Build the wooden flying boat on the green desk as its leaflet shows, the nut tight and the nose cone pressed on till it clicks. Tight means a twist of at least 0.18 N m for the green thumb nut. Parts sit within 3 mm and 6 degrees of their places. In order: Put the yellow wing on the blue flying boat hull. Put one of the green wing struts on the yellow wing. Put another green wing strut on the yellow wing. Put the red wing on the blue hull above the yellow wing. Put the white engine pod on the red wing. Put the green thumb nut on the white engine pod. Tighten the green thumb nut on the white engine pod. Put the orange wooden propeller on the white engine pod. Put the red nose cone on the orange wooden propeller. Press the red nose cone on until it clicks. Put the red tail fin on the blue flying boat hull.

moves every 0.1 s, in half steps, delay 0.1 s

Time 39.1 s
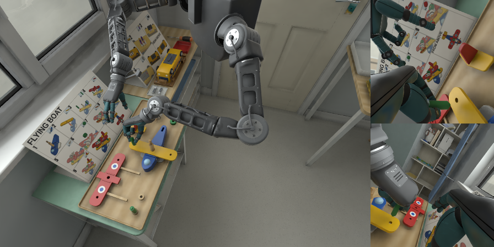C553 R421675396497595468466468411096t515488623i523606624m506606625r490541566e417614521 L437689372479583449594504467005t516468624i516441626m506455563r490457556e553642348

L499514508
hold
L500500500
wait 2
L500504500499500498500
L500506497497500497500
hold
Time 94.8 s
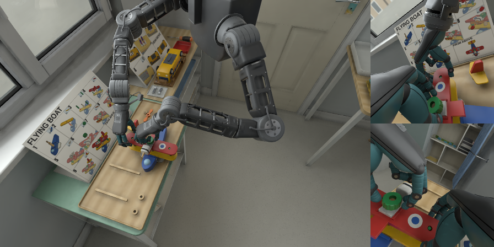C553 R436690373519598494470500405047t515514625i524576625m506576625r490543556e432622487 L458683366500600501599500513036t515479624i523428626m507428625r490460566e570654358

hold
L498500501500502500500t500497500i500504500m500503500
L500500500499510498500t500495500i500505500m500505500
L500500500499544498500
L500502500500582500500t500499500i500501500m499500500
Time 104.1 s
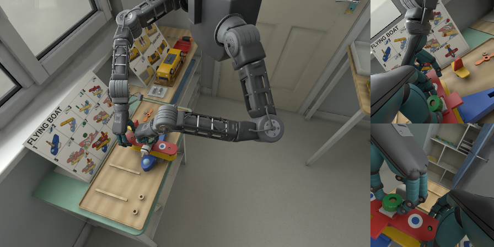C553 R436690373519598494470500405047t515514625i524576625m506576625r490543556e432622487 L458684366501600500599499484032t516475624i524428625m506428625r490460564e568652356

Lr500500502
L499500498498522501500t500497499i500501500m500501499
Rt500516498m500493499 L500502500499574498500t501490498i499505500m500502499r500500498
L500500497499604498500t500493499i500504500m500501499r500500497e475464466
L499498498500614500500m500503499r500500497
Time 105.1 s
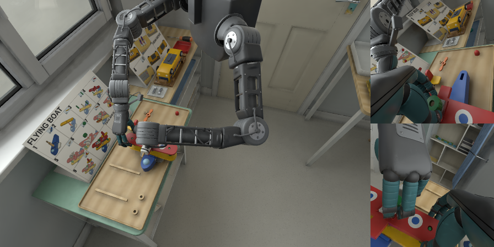C553 R436690373519598494470500405047t515514624i524576625m506577626r490543556e432622487 L458684366500600500546500411028t517473624i524430625m506430625r490460561e554650353

Rt501514498 L503500500500434500500e558500506
L503500500500396500500i500499500
L503500503501386502500t499502500m500501500r500500501e581504517
L500500503501386502500r500500502e557532535
L498500501501386502500t499502500e535550546
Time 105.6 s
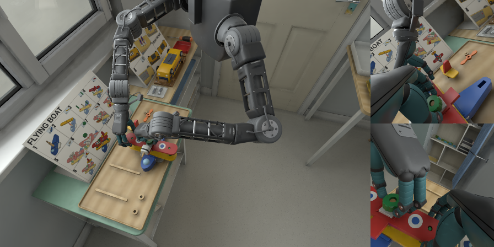C553 R436690373519598494470500405047t515514624i524576625m506576626r490543556e432622487 L458684366501600500591499458033t516476624i524428625m506428625r490460564e565650354

L498498501500400503500t499497500i500505500m500504500r500500502
L500498500498442501500m500504500
L500500497497498500500t499499500i500501500m500501500
L500502497499556498500t500496499i499501499m500502499
L502502499499594498500t501490498i499504499m500505499r500500497e487464466
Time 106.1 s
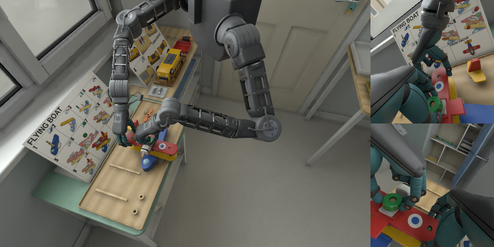C553 R436690373519598494470500405047t515514624i524576625m506576626r490543556e432622487 L458684366500600500600500503030t515475624i524431625m506430625r490460566e569657361

L500500497500612500500t501485496i499507498m500507497
L499500498502616499500m500507498r500500497
L500500500502618499500t500485496i499509498m500507498r500500497e417498484
L498498501503608500500t500490498i499507499m500505499r500500498
L498498501501568502500t500497500i500502500m500502500r500500501
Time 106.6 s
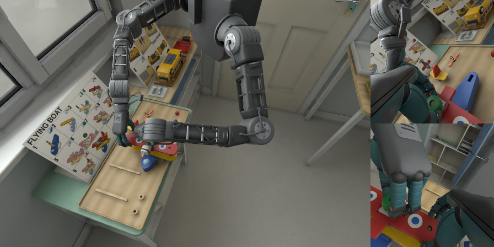C553 R436690372519598494470500405047t515514624i524576625m506576626r490543556e432622487 L458684366500600499561499421027t516473624i524431625m506431625r490460561e559652354

L500498500500516500500t500501500i500498500m500498500
L503500500499454498500t500501500
L503500500499408498500
L501502502500386500500
L500500503500384503500e572518528
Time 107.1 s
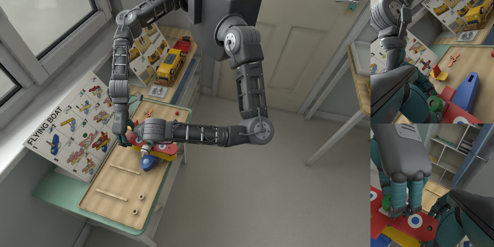C553 R436690373519598494470500405047t515514624i524576625m506576626r490543556e432622487 L458684366501600500576499435031t516475624i524429625m506429625r490460563e559651354

L498500501500382503500e546548547
L498498501500388503500t499498500i500504500r500500503
L500498500500424503500
L500498497498476501500t499500500i500501500m500499500
L500500497500540500500t501494499i500501500m500502500e499484487
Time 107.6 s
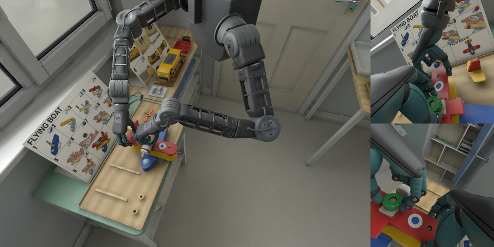C553 R436690373519598494470500405047t515514624i524576625m506576626r490543556e432622487 L458684366500600500599500510030t515475624i524431625m506429625r490460566e569659362

L500500497499590498500t502487497i499504499m500506499r500500497
L500500497500614500500t502483496i499507498m500508498e469466464
L499498498500620500500i499508498r500500497
L497500500501622502500t499485496i499509498m500508497r500500497
L497498500501614502500t499489497i499507499m500506498r500500498
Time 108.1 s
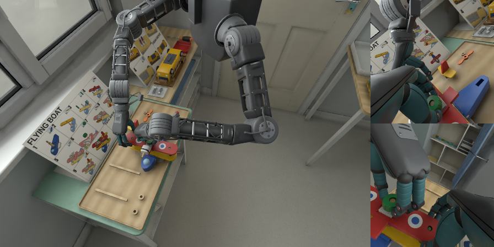C553 R436690373519598494470500405047t515514624i524576625m506576626r490543556e432622487 L458684366501600499577499436026t517472624i524431625m506431625r490460562e563653356

L498498501503574500500t500496499i500502500m500502500r500500501
L498498501502522499500t500501500i500498500m500498500
L501500502500458500500t500502500i500497500m500497500e534504505
L503500500500412500500
L504502502500388500500m500499500
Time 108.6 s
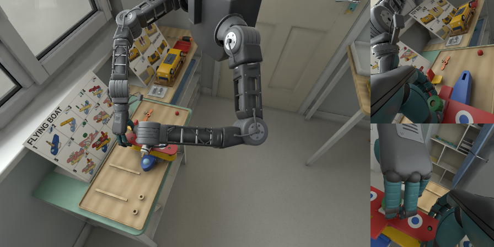C553 R436690372519598494470500405047t515514624i524576625m506576626r490543556e432622487 L458684366500600500560500420031t517475624i524428625m506429625r490460563e554652354

L501500502500384500500t500501500i500501500e574504518
L498498501498384501500r500500501
Rt501515498 L498498501500388503500e527534535
L500498500500422503500
L500500500500462503500t500501500
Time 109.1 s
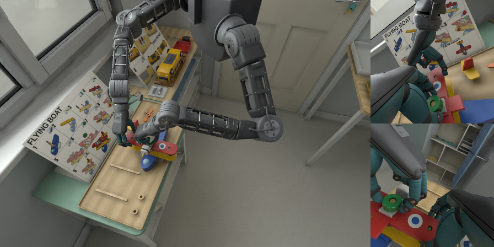C553 R436690373519598494470500405047t515514624i524576625m506576626r490543556e432622487 L458684366500600500600500504032t517476624i524429625m506428625r490460564e569655359

hold
hold
L500500500
Lt498497500i500504500m501503500r500500502
L500500500500502500500m501504500
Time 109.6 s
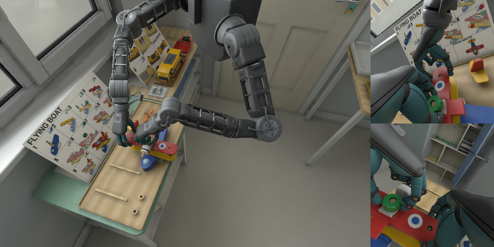C553 R436690373519598494470500405047t515514624i524576625m506576626r490543556e432622487 L458684366500600500599500512033t517477624i524429625m506428625r490460564e570658361

L500500500500506500500m500504500r500500502
L500502500500538497500t500495499m500501499
L502502499500578497500t501489497i499505498m500503498r500500497
L502500496500606500500t502484496i499508498m500506498e475464466
L500500497501614502500
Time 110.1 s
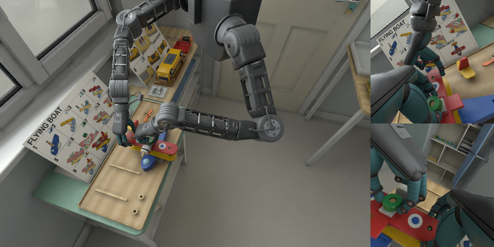C553 R436690373519598494470500405047t515514624i524576625m506576626r490543556e432622487 L458684366501600500598499478027t516473624i524431625m506431624r490460564e569654358

L498498501501616502500t500486496i499510498m500508498r500500497
L498498501502618499500m500507498
L498498501502590499500t500493498i499504499m500503499r500500499
L498498501500546500500t501500500i500499500m500499500r500500502
L501500502500482500500t500502500i500497500m500497500
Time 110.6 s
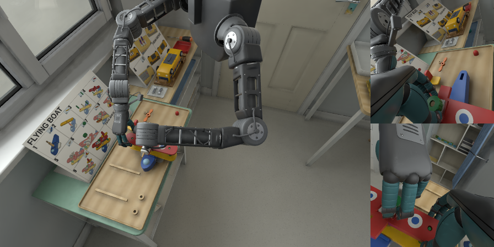C553 R436690373519598494470500405047t515514624i524576625m506576626r490543556e432622487 L458684366500600500545500411027t516474624i524432625m506432625r490460561e553651353

L503500500500428500500i500497500m500497500e562500507
L503500500500394500500
L501500502498384501500m500501500e583500516
L500500500498384501500t500501500m500501500e557530535
L500500500500386503500e533554551
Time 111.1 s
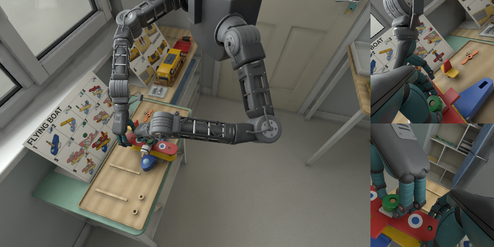C553 R436690373519598494470500405047t515514624i524576625m506576626r490543556e432622487 L458684366501600500592499460032t516475624i524429625m506429625r490460563e565651355

L500498500500406503500t499501501i499501500m500499501r500500503
L500498500500446503500t499496500i499503500m500502500r500500502
L500500497500502500500t500489498i499506499m500505499r500500499
L500502497499560498500t499498500i500504500m500503500r500500501
L500500497499598498500t500496499i500503499e483460462
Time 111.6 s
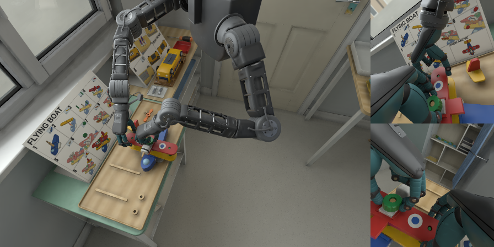C553 R436690373519598494470500405047t515514624i524576625m506576626r490543556e432622487 L458684366500600500600500502028t516474624i523430625m506431625r490460564e569658362

L500500497500616500500t500490498i499506499m500504499r500500499
L500500500500620500500t501484496i499508498m500507497r500500497e434486475
L500500500500622500500i499509498
L498500501503604500500t500491498i500505499m500504499r500500499
L498498501503560500500t500499500i500501500m500501500r500500502
